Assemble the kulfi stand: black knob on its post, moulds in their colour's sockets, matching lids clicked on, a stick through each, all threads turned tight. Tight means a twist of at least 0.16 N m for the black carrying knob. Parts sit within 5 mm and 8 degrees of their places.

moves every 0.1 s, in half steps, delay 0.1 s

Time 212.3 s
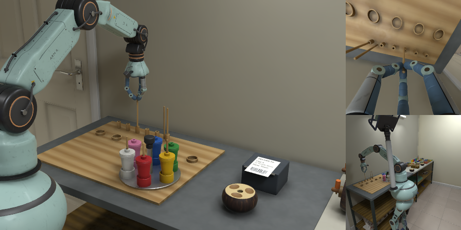C520 R466623644501600500435500576003t500491646i509505646m492504646e428530570

R503460408498506501500
R503468401498506501500
R505468400500504500500
R505470400500504500500
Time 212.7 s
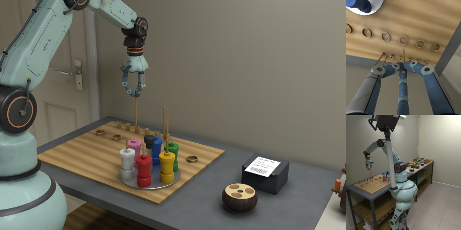C520 R467615623500600501438499579003t500491646i509505646m491504646e425514555

R504470398497506499500
R504472398497506499500
R505472400498504501500
R505472400498504501500
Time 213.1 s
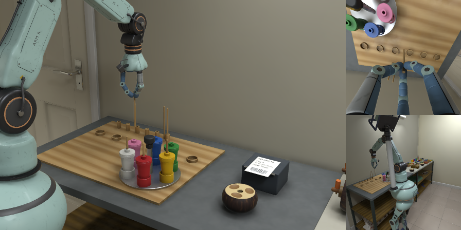C520 R467608601500600501442499581003t500491646i509505646m491504646e419503539

R505476400498506501500
R503480401497506499500
R503486405497504499500
R505498426498504501500
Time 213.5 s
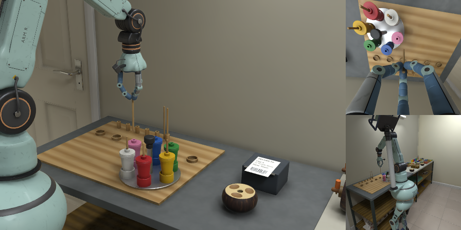C520 R467604579500600501445499583003t500491646i509505646m492504646e413497526

R504510450
R502510477
hold
R500500500
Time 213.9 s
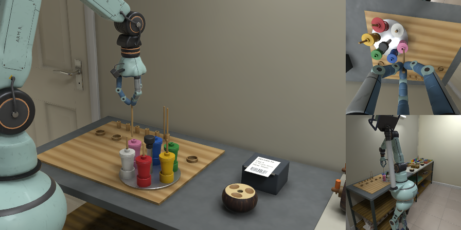C520 R468605572500600501446499584003t500491646i509505646m491504646e411496523

hold
R502500499
R503506498501500497500
R505512497500500496500
R503512498
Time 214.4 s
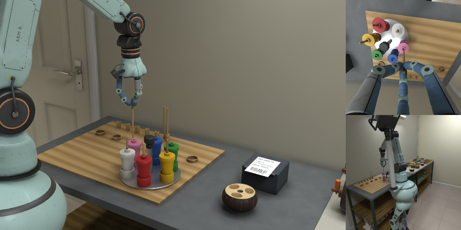C520 R468606572501600500446500584003t500491646i509505646m491504646e411496523

R503510501
R500510500
R500510500
R500506500
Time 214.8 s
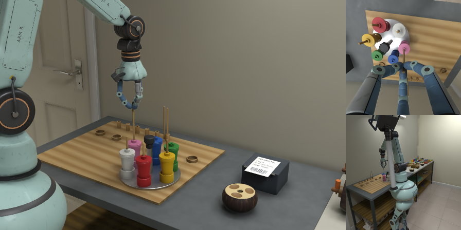C520 R469609572501600500446501584003t500491646i509505646m492504646e413497524

hold
hold
R500516500
R500536500
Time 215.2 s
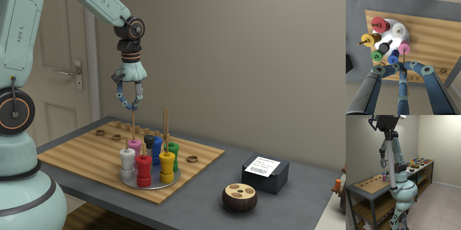C520 R469610572502600500446501584003t500491646i509505646m491504646e413497525

R501552502
R501560502i495496498m505497498
R500560500
R499554498
